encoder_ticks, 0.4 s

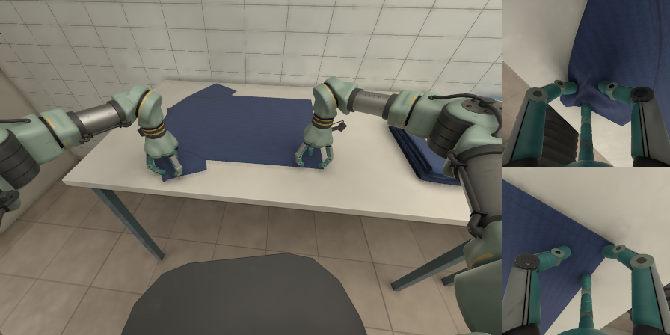R joints 93 37 -102 76 -114 96 22, 589 -266 16, 0 0 -100, -97 22 0, 55, tips 0 -35 146, 31 18 146, -31 18 147. L joints 89 31 -95 75 -121 101 -1, 592 211 15, 0 0 -100, 97 -23 0, 38, tips 0 30 145, 22 -12 145, -23 -13 145. Torso joints 265. Base. Head -6 46. Camera 106 -8 502, 69 -7 -72, -10 -99 0
3103,2468,887,2908,746,3143,2296,55,0,-35,146,31,18,146,-31,18,147,3063,2405,962,2903,675,3200,2042,38,0,30,145,22,-12,145,-23,-13,145,265,0,0,2048,1982,2568

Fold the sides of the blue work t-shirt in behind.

3099,2467,887,2907,746,3140,2296,57,0,-36,147,31,18,147,-32,18,147,3061,2406,962,2903,675,3199,2041,42,0,30,146,24,-13,146,-25,-14,146,265,0,0,2048,1982,2568
